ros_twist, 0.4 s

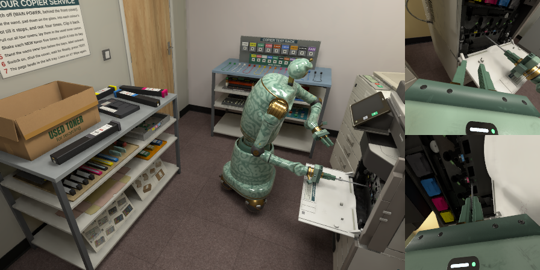R 570 -284 599, 100 1 -2, -2 0 -100, 4. L 529 -9 675, 73 -59 -35, -63 -78 0, 28. Base. Camera 330 -1739 1629, -36 79 -50, 91 41 0

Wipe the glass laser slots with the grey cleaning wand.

right_twist: {linear: {x: -0.095, y: -0.001, z: 0.001}, angular: {x: 0.00, y: 0.00, z: 0.00}}
right_gripper: {position: 0.000}
left_twist: {linear: {x: 0.000, y: 0.000, z: 0.000}, angular: {x: 0.00, y: 0.00, z: 0.00}}
left_gripper: {position: 0.028}
cmd_vel: {linear: {x: 0.000, y: 0.000}, angular: {z: 0.000}}
